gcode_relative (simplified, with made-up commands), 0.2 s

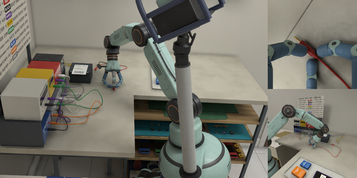R 379 -207 855, -24 48 -84, 39 -75 -54, 19, tips 0 -18 132, 15 8 132, -16 7 132. Base. Camera -117 1117 1683, 24 -83 -51, -95 -31 6

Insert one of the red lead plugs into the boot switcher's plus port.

G91 G1 X-0.3 Y0.0 Z-1.4 A0.0 B0.0 C0.0 S19.9
M100 (index) -0.2 0.1 1.0
